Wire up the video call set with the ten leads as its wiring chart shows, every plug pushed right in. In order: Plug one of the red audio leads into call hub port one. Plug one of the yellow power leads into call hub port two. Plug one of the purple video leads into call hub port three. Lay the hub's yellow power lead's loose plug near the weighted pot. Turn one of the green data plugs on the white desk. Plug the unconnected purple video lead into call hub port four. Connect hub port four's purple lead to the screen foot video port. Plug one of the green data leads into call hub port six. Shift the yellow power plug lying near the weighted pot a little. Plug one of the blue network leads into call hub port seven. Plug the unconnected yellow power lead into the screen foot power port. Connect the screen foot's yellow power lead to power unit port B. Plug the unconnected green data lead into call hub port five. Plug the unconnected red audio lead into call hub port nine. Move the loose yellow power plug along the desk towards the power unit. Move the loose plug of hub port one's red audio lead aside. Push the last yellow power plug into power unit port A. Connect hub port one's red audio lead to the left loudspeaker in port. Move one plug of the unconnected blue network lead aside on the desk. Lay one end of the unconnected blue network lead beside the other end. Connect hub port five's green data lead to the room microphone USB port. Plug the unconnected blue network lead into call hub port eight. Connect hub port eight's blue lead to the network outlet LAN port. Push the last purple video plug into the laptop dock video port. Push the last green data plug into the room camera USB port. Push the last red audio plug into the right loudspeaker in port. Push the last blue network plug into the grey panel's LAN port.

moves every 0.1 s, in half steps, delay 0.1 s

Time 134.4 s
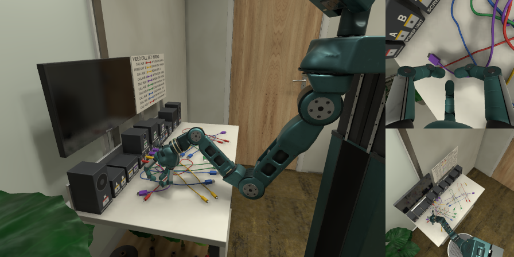C521 R465625428463593495592537515021t500481637i516509637m484509636e553616414

R502510487498494495500
hold
hold
hold
R493510501
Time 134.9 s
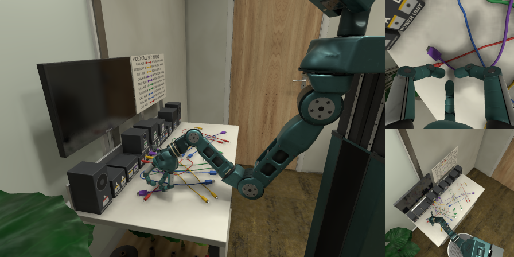C521 R466627426467594493592534519021t500481637i516510637m484509636e552616413

R487520500
R487528500499500502500
R488530501
R495526502
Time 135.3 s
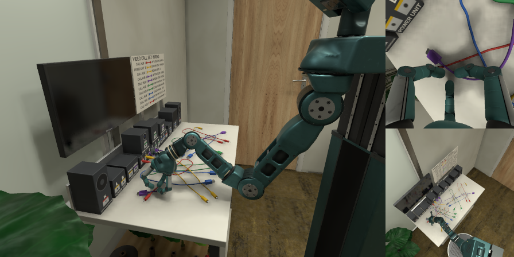C521 R463631426466594493592534519021t500481637i516510637m484509636e552616413

R498516499
R500508500
hold
hold
